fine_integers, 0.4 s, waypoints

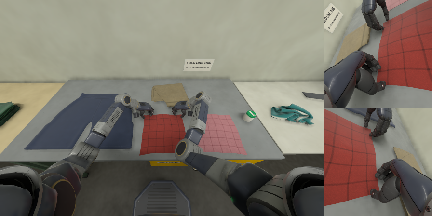R 575 -117 860, 0 0 -100, 49 87 0, 34, tips 15 22 124, 21 71 125, 4 72 125, -12 73 122, -28 75 109. L 566 108 861, 0 0 -100, -51 86 0, 34, tips 15 -22 124, 21 -72 125, 4 -72 125, -12 -73 122, -28 -75 109. Base. Head 0 50. Camera 112 1 1491, 64 0 -77, 0 -100 0
57528,-11716,86036,7919,30391,31,3427,1515,2246,12380,2056,7110,12541,430,7236,12496,-1219,7275,12163,-2784,7480,10921,56642,10753,86099,-8236,30298,-5,3418,1512,-2240,12401,2071,-7153,12501,438,-7165,12499,-1213,-7274,12153,-2791,-7492,10901,0,0,0,26,8700

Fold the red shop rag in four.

57445,-11633,85839,7917,30392,32,3444,1528,2222,12383,2057,7129,12545,426,7229,12499,-1223,7302,12166,-2773,7520,10921,56589,10699,85954,-8241,30299,1,3432,1523,-2208,12407,2068,-7159,12498,435,-7158,12503,-1218,-7302,12155,-2779,-7528,10901,-2,5,-1,28,8700
